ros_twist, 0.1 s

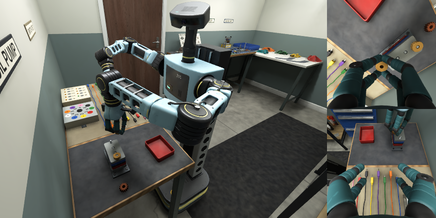R 412 -116 174, 0 66 -75, 100 1 0, 71, tips 19 -44 130, 19 43 131, -19 43 131, -19 -44 131. L 471 85 119, -1 0 -100, 67 74 -1, 0, tips 19 6 129, 19 -5 130, -19 -5 130, -19 5 130. Base. Camera 570 584 546, -45 -71 -54, -86 51 5

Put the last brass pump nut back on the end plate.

right_twist: {linear: {x: 0.000, y: 0.000, z: 0.000}, angular: {x: 0.00, y: 0.00, z: 0.00}}
right_gripper: {position: 0.070}
right_thumb: {thumb_x: 0.000, thumb_y: 0.000, thumb_z: 0.000}
right_index: {index_x: 0.000, index_y: 0.000, index_z: 0.000}
right_middle: {middle_x: 0.000, middle_y: 0.000, middle_z: 0.000}
right_ring: {ring_x: 0.000, ring_y: 0.000, ring_z: 0.000}
left_twist: {linear: {x: 0.077, y: 0.005, z: -0.028}, angular: {x: 0.01, y: -0.06, z: 1.46}}
left_gripper: {position: 0.000}
left_thumb: {thumb_x: 0.000, thumb_y: 0.000, thumb_z: 0.000}
left_index: {index_x: 0.000, index_y: 0.000, index_z: 0.000}
left_middle: {middle_x: 0.000, middle_y: 0.000, middle_z: 0.000}
left_ring: {ring_x: 0.000, ring_y: 0.000, ring_z: 0.000}
cmd_vel: {linear: {x: 0.000, y: 0.000}, angular: {z: 0.00}}
